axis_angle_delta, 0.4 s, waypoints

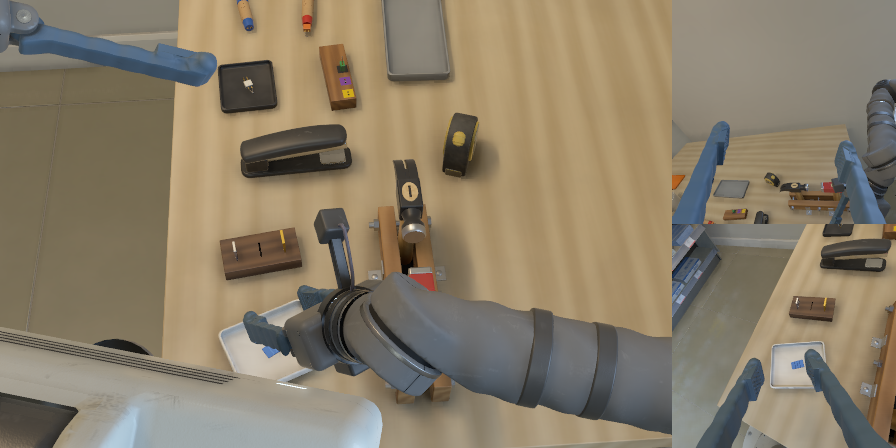R 379 119 919, 25 61 -75, 85 -51 -14, 50. L 390 175 1339, 65 -71 -28, -74 -51 -44, 124. Camera -23 -139 1762, 51 25 -82, 42 -91 -1

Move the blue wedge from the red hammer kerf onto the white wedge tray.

done
